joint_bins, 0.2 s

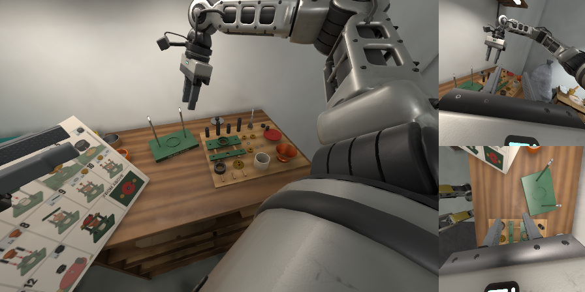R joints 127 59 -122 92 -58 77 -48, 473 -286 273, 9 32 -94, 96 -28 0, 44. L joints 66 56 -67 127 -33 21 -64, 356 -5 359, 5 -100 2, -100 -5 0, 44. Torso joints 400. Base. Head -44 44. Camera 99 -57 497, 52 -50 -69, -70 -72 0

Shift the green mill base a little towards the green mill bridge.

123 131 126 127 124 111 149 102 132 109 114 120 116 112 130 101 128 128 128 128 128 128
